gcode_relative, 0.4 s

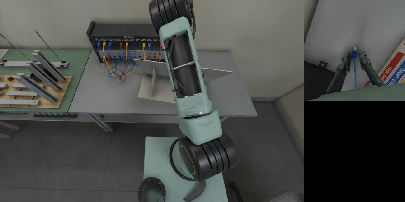R 632 -38 788, 4 -20 -98, -77 -63 10, 24. Base. Camera -14 137 1406, 49 1 -87, 3 -100 0

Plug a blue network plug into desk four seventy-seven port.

G91 G1 X-1.1 Y1.9 Z-1.0 A0.9 B0.6 C-3.0 S24.2
